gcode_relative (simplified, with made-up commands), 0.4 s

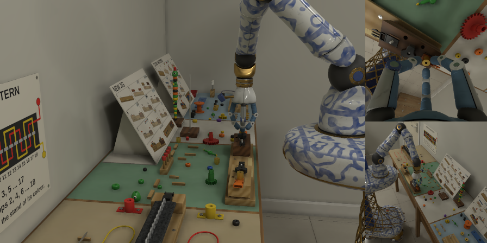R 353 -209 94, 0 0 -100, 1 -100 0, 23, tips 0 -20 147, 17 9 146, -17 10 146. Base. Camera 349 1173 503, 15 -95 -27, -99 -16 -1

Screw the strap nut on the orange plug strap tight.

G91 G1 X-0.1 Y-0.1 Z0.2 A-0.2 B-0.1 C48.7 S23.6
